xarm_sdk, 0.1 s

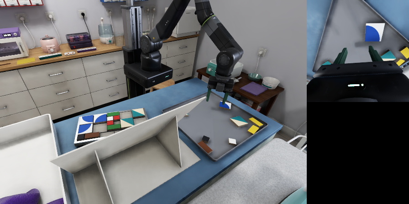R 617 -24 57, 0 -1 -100, 86 51 -1, 67. Base. Camera 944 -711 541, -62 52 -58, 64 77 1
arm.set_servo_cartesian([617.2, -23.9, 57.2, -179.7, 0.3, 120.5])
arm.set_gripper_position(521)
base.move(0.0, 0.0, 0.0)

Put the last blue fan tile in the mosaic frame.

arm.set_servo_cartesian([638.3, 20.8, 47.8, -179.7, 0.0, 117.5])
base.move(0.2, 0.1, 0.0)
